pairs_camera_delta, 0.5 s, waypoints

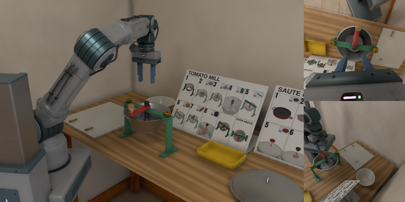R -22 -90 1226, 0 93 36, -89 -17 43, 45. Camera 656, 0 -93 -36

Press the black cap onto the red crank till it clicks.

done
